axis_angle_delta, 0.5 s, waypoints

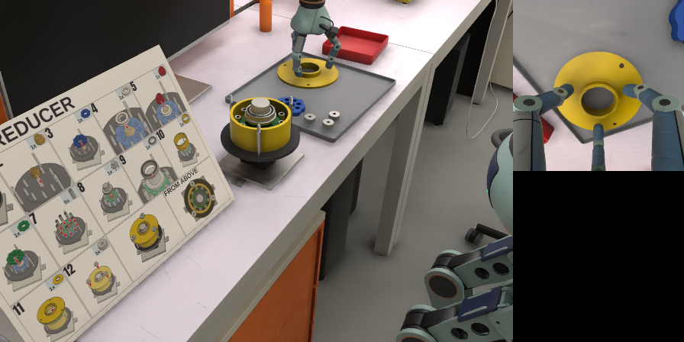R 546 -193 34, 0 0 -100, 87 50 0, 82, tips 0 -49 147, 42 24 147, -42 24 146. Base. Camera -3 918 657, 42 -67 -61, -85 -53 0

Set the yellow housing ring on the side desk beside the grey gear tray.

position: -3.7 15.0 10.9; gripper: 12.8; thumb: 0.0 -2.2 0.0; index: 2.0 1.1 0.0; middle: -2.0 1.1 0.0
